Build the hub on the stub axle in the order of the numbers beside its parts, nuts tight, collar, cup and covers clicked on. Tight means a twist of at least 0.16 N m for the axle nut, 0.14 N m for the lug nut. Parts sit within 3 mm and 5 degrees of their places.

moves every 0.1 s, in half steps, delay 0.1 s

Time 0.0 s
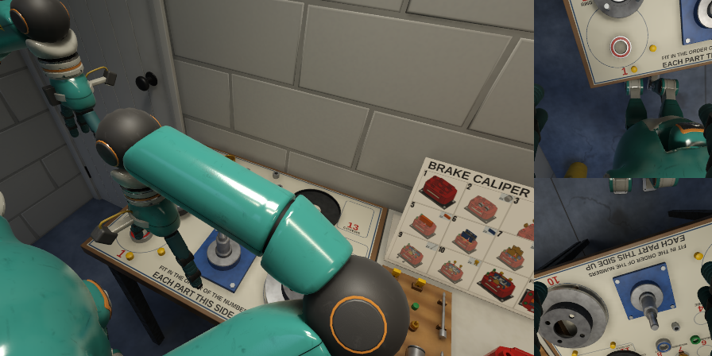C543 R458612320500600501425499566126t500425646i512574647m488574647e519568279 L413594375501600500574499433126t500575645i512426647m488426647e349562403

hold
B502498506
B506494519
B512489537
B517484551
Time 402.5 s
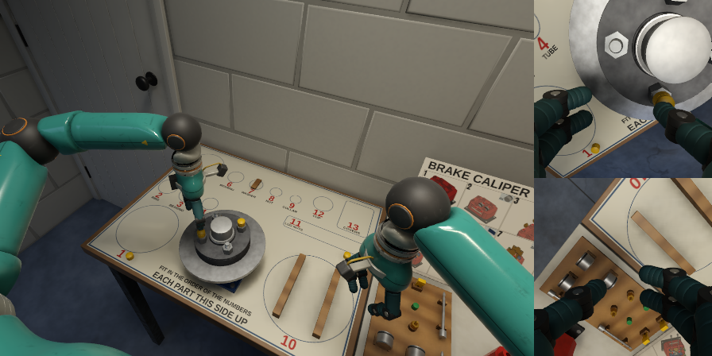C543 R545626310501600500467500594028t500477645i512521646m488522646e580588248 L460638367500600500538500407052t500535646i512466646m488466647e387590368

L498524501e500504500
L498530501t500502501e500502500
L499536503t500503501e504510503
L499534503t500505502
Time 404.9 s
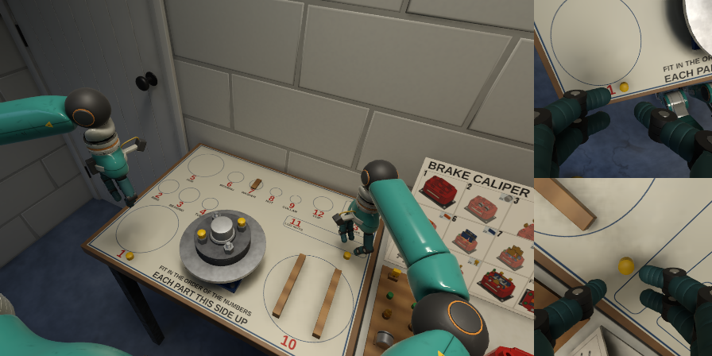C543 R561661364500600499466501594028t500477645i512522646m488522646e565608290 L419630370501600500571500430020t500518644i512482646m488482646e348585351

L416486507498476501500
L443490507498482501500
L473496505
L494500501
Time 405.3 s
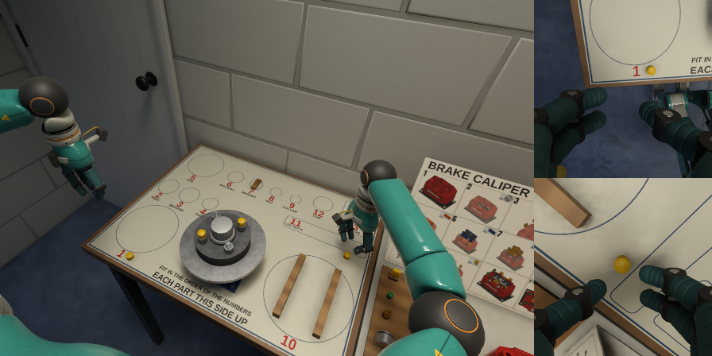C543 R561662365500600500466500594028t500477645i512522646m488522646e565608291 L400626372501600500584499446027t500523645i512479646m488478647e336584338

L500500500
hold
R500504500
R499526498
R498550496498500501500
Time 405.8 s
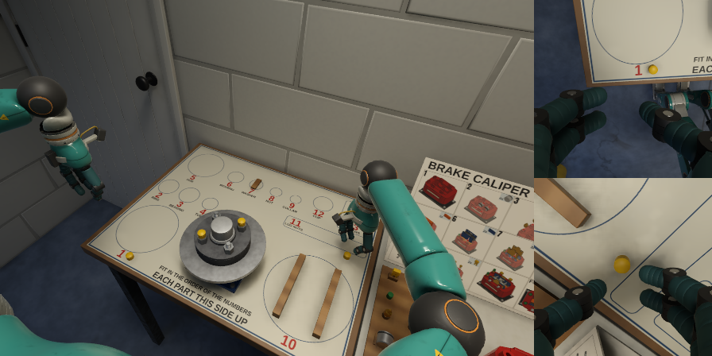C543 R561663365500600500466500594028t500477645i512522646m488522646e565609291 L400626372500600500584499445027t500523645i512479646m488478647e336584337

R499556498
R502550499t500504500i500497500m500497500
R500530500t500505500i500496500m500496500
R499512498t500505500
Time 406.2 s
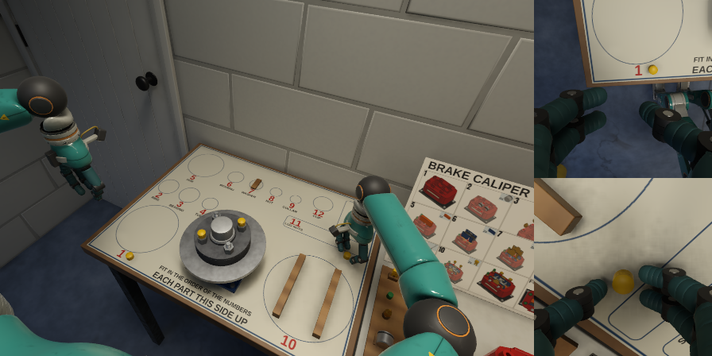C543 R561674364500600499466501594025t500479645i512520646m488521646e565614291 L400626372500600500584499445027t500523645i512479646m488478647e336584337

Rt500505500i500496500m500496500
Rt500505500i500496501
R500504500t500505500m500497501
Rt500505500i500496500m500497500
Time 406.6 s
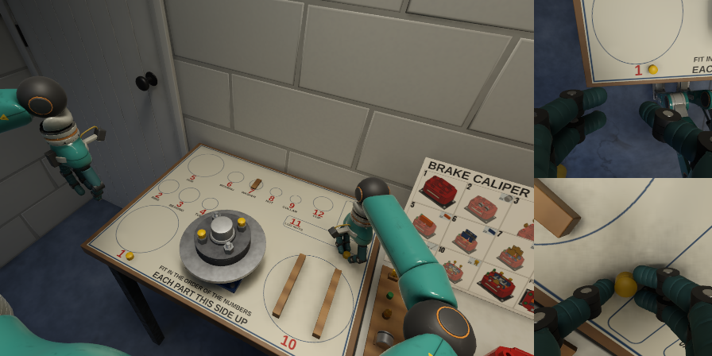C543 R561674364500600500466500594015t500485645i512516646m488517646e565615290 L400626372500600500584499445027t500523645i512479646m488478647e336584337

Rt500499500i500501500m500496500
Rt500499500m500495500
hold
Rt500501500i500499500m500501500
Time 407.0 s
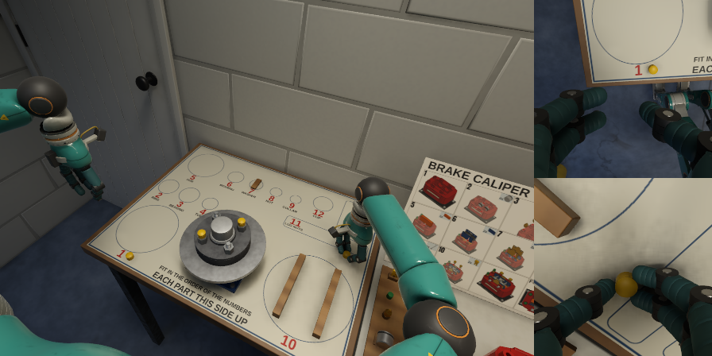C543 R561674365500600500466500594013t500485646i512516646m488514646e565615290 L400626372500600500584499445027t500523645i512479646m488478647e336584337

Rt500505498i500496499m500499499
Rt500509496i500494498m500496498
R499500498t500510496i500493498m500494498
R492476497500496500500i500493498e504482500
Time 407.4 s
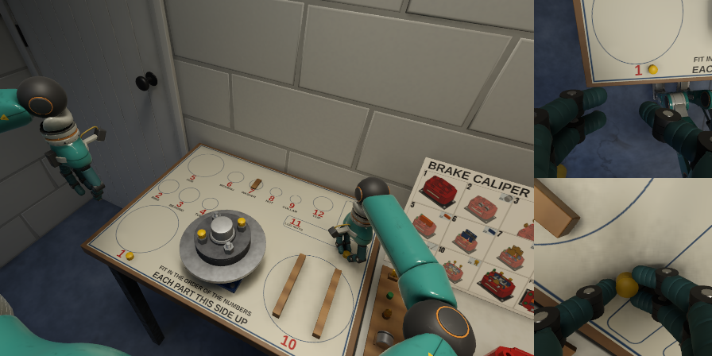C543 R561674365500600500466500594010t500487645i512516646m488513646e565615290 L400626372500600500584499445027t500523645i512479646m488478647e336584337

R480450497500488500500m500494498e504470495
R448436491501470502500i500492497e504468498
R414436486501450502500
R396442482498440501500
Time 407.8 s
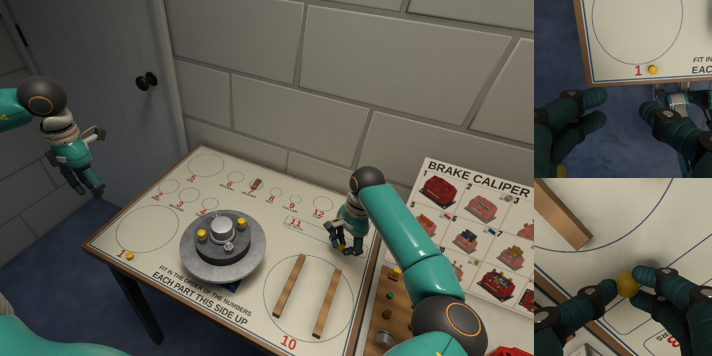C543 R552664363499600500451500587009t500488645i512516646m488513646e566610290 L400626372500600500584499445027t500523645i512479646m488478647e336585337

R392442484498438501500
R394446483500438500500
R393446481501440502500
R393446481499440503500e470472529
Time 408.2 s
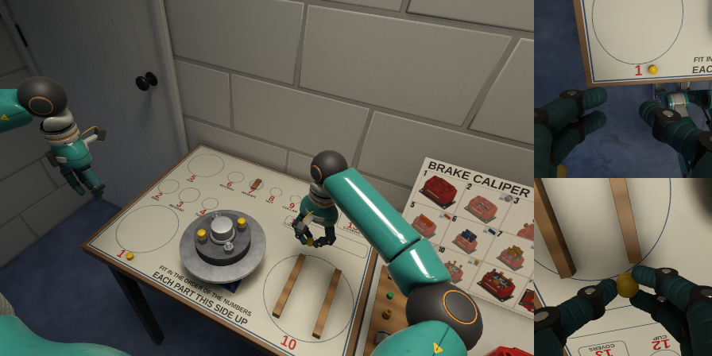C543 R529651359500600500417500555009t500488645i512515646m488513646e563605293 L400626372500600500584499445027t500523645i512479646m488478647e336585337

R392446482498438501500e463468533
R392446484498438501500e457458534
R392450484499438503500e450454535
R389464481499436503500e448466534
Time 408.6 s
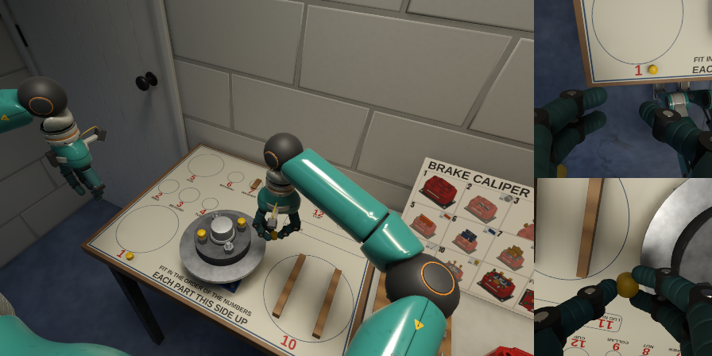C543 R505639354500600500401500511009t500488645i512515646m488513646e555597300 L400626372500600500584499445027t500523645i512479646m488478647e336585337

R391480480500438500500
R410494483500448500500
R435502488499464503500
R468502494499482503500
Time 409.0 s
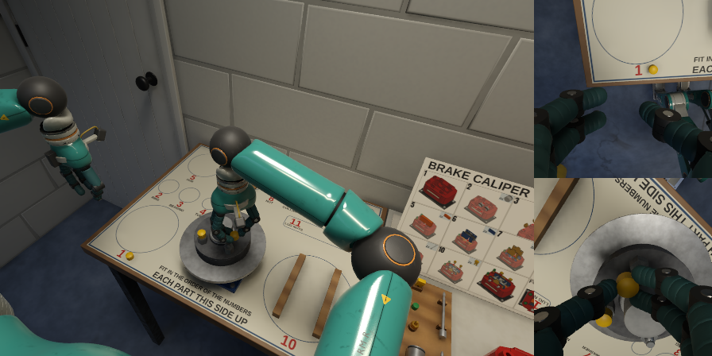C543 R483636350500600500405500468009t500488645i512515646m488513646e543592307 L400626372500600500584499445027t500523645i512479646m488478647e336585337

hold
R500500500
R501500502500500500500
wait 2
R503514501t500509497i500491497m500492497
